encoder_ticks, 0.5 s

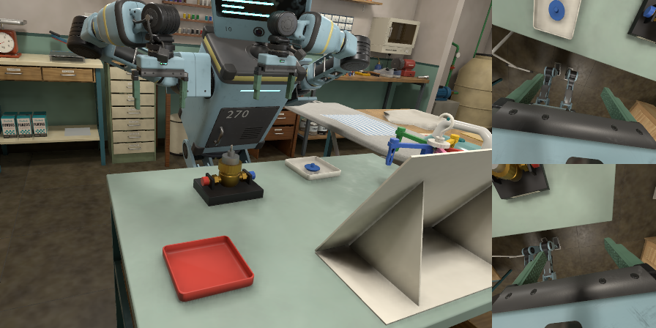R joints 40 110 16 117 119 -101 32, 356 -427 190, 0 0 -100, 0 -100 0, 110. L joints 148 1 -77 94 -63 100 -82, 358 -71 210, 0 0 -100, 0 -100 0, 110. Torso joints 329. Base. Camera 1256 -704 411, -79 49 -37, 49 86 10
2508,3296,2231,3385,3403,897,2410,110,3729,2061,1169,3119,1328,3187,1118,110,329,0,0,2048

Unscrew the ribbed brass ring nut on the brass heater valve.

2507,3296,2230,3384,3402,897,2409,110,3729,2060,1169,3117,1328,3188,1118,110,329,36,-81,2063
